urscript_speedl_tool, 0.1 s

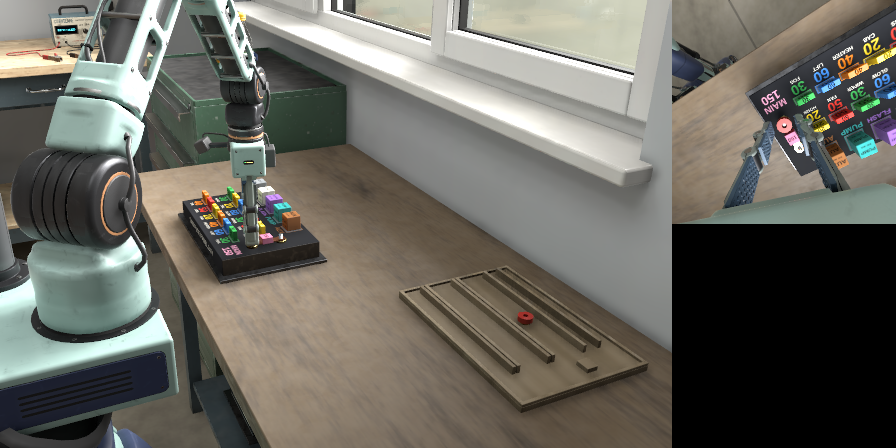R -162 562 1213, 0 100 0, -18 0 98, 38. Base. Camera 645, 0 41 91, 100 0 0

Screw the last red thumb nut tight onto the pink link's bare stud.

speedl(in_tool([0.006, -0.002, -0.015, 0.00, 0.00, 0.00]), a=5)
rq_move(184)
set_base([0.000, 0.000, 0.00])
